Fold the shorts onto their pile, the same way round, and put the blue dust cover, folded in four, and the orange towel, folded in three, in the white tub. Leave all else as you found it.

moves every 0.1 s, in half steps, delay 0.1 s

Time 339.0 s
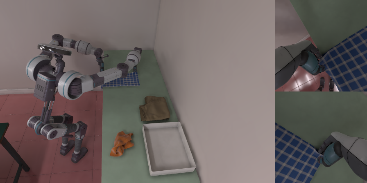C543 R515832694507579439490562578017t522539653i530576654m506577654e479764603 L416831678507579439510439422018t521461653i530423654m506423654e301748697

R496484529507500501500t500495500i500505500m500505500 L496484529507500501500t500504500i500496500m500496500
R497480526510500502500t500498500i500502500m500501500 L499478525510500502500t500501500i500499500m500499500
R499478521512500501500t500495500i500504500m500504500 L497478521512500501500t500504500i500496500m500496500
R499476516512500501500t500498500i500501500m500501500 L497476517512500501500t500501500i500499500m500499500
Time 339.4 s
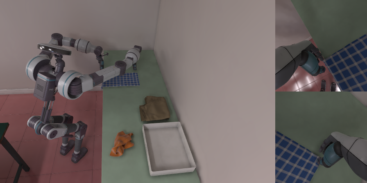C543 R514829701507582443490558581024t521536653i530580654m506581654e474762608 L415828685507582443510442419024t521464653i530420654m505420654e300744697

R499474507512502501500t500497500i500503500m500504500 L499476507512502501500t500504500i500497500m500496500
R500474500512504501500m500502500e536486464 L500474500512504501500t501501500i500499500m500499500
R501472497512504501500t500498500i500503500m500502500 L501472497510504502500t501503500i500497500m500497500
R501470497510504502500t500498500m500501500 L501470497510504502500t500501500i500499500m500499500
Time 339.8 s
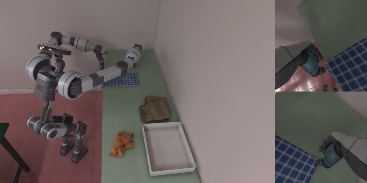C543 R513824703506586450491551586030t521533653i530583654m506584654e479760603 L415823687506586450509450414030t521467653i530417654m505417654e300740697

R499468498510504502500t500498500m500501500 L501468497512506501500t500502500i500498500m500498500e505468497
R498470496510504502500t500498500i500501500m500502500 L499470498510506502500
R500468496512504501500 L499466498510504502500t500502500
R501466497512506501500i500501500 L500466496510504502500i500499500m500499500
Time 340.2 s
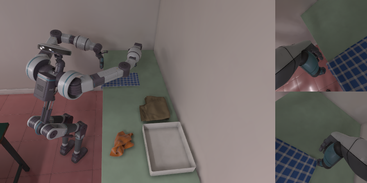C543 R513817703504590456493544590034t521531653i530585654m506585654e485758596 L415816687504590457506457410034t521469653i530415654m505415654e301734696

R501466497510506502500t500499500 L498468496510504502500
R498470496508504503500 L499470498509504500500t500501500
R499476498507502501500 L499476498507502501500
R500482500505502502500 L500484500505502502500
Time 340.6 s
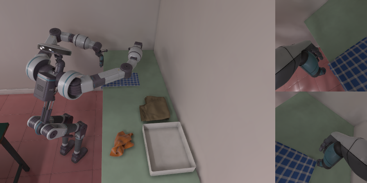C543 R513810702502593463496537593036t521530653i530586654m506586654e489756590 L415809686502593463504463407036t521470653i530414654m505414654e301730695

R500492500 L500492500
R500498500500500500500
hold
hold
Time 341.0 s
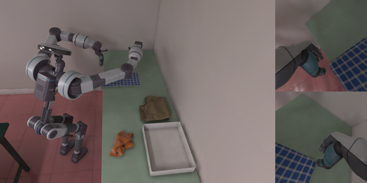C543 R513808702501594465496535594036t521530653i530586654m506586654e491756588 L415807686501594466503466406036t521470653i530414654m505414654e301728695

hold
hold
L502500499
hold
hold
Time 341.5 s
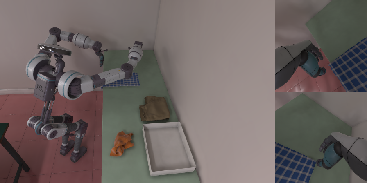C543 R513808702501594465496535594036t521530653i530586654m506586654e491756588 L415807686501594466503466406036t521470653i530414654m505414654e301728695

hold
B500501499
B499503495
B498507490
B498511485
B497516480
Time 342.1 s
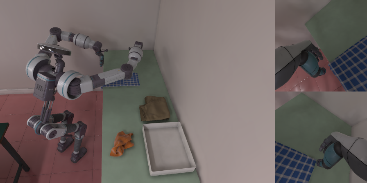C543 R514808700501594465498535594036t521530653i530586654m506586654e490756586 L416807685500594466502466406036t521470653i530414654m505414654e303728696

B497519476
B496522471
B495525467
B495529463
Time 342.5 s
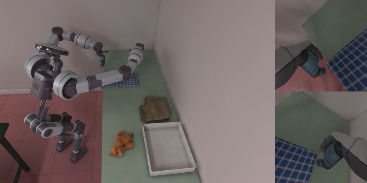C543 R518808690498594465504535594036t521530653i530586654m506586654e486756578 L419807682498594466495466406036t521470653i530414654m505414654e307728700

B495531460
B495533457
B494535454
B494537452
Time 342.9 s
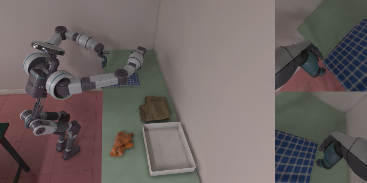C543 R523808671494594466515535592036t521530653i530586654m506586654e478756564 L423807675494594466484466407036t521470653i530414654m505414654e315728707

B494538451
B494539450
B493539449
B493539449
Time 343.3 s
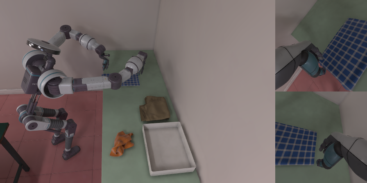C543 R526808648489594467529535589036t521530653i530586654m506586654e466756549 L428807667489594467471466411036t521470653i530414654m505414654e325728714

B494538450
B494538451
B494536453
B494535455
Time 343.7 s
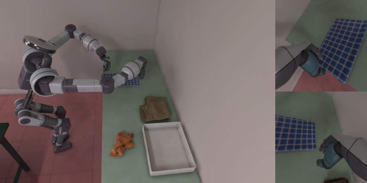C543 R526808623484594469542535584036t521530653i530586654m506586654e451756535 L432807657484594470458466416036t521470653i530414654m505414654e337728719

B495533458
B495530461
B495527464
B496525468
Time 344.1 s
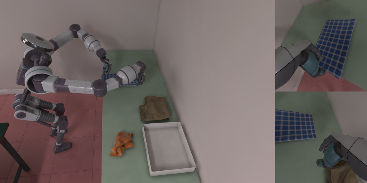C543 R522808603481594471553535578036t521530653i530586654m506586654e437756525 L434807649480594472447466422036t521470653i530414654m505414654e348728723

B496522472
B497518476
B497514481
B498511486
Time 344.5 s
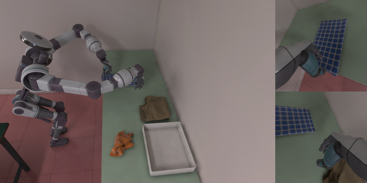C543 R519808590478594473559535573036t521530653i530586654m506586654e427756519 L434807643478594474441466427036t521470653i530414654m505414654e355728724

B499507491
hold
hold
hold
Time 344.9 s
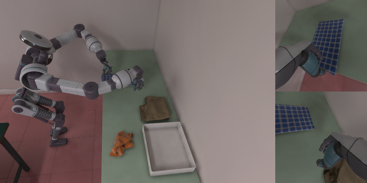C543 R517808585477594474561535571036t521530653i530586654m506586654e423756517 L434807641477594474438466429036t521470653i530414654m505414654e358728724

hold
hold
hold
R484498504504504498500i500501500m500501500 L497500504501504497500t500501500i500499500m500499500
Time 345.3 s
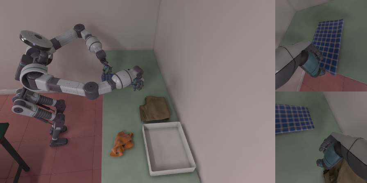C543 R517808585477594474561535571036t521530653i530586654m506586654e423756517 L434807641477594474438466429036t521470653i530414654m505414654e358728724

R468498507504508496500t500499500 L494498510502506495500
R450496507508510494500 L488496515504510489500t500501500i500499500
R435494513512514492500t500498500i500501500m500501500 L483496520504514487500t500501500i500499500m500499500
R423494516514518488500 L480498523505516484500t500501500i500499500
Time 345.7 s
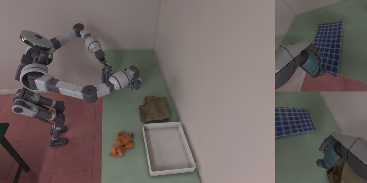C543 R510808588480596479567529568038t521529653i530587654m505587654e421757508 L433807643481596477432471432038t521471653i530413654m505413654e355728727

R418496519514518488500t501498500i500502500m500502500e469506415 L481498525505518484500t500502500i500499500m500499500
R416496520515518490500 L481498525507518483500i500499500m500499500
R416496520517520489500 L481498525506518481500i500499500
R417498522517520489500t500499500i500501500 L479498526504518482500t501501500i500498500m500498500e455500531
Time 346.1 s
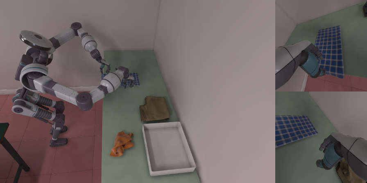C543 R492807592487599492578515561042t521527653i530589654m505589655e414759490 L430806649491598484421483441041t521473653i530412654m505412655e347728734

R420500522515518490500t500499500i500501500m500501500 L479500526505518484500
R422498523515518490500 L479500526507518483500t500502500
R422502523515520490500t500498500i500501500m500502500e478508464 L479502526506518481500i500499500m501499500
R423500525515520490500 L481500525504518482500
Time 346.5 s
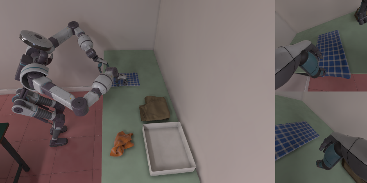C543 R475806598496600504587501549043t521526653i530590654m505590655e408762479 L426806655502599490412497452044t521474653i530410655m505410655e337729741

R423500525515518490500t500498500i500502500 L479500526504518482500t500501500i500499500m500499500
R426502526515518490500i500501500 L479502526505518484500t500501500m500499500
R428502527514518488500i500501500m500501500 L479502526504518482500t500501500i500499500m500499500
R428506530512514485500t500499500i500501500e498518501 L480502528503514479500t500502500i500499500m500499500e435522531
